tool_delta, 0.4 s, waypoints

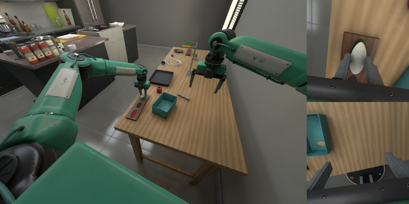R 249 316 433, 0 100 0, 91 0 -42, 110. L -83 551 667, 1 100 0, 95 -1 -31, 31. Camera 603, 0 69 72, 100 0 0

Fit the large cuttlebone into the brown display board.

R500500500500500500500 L496501518500500500498
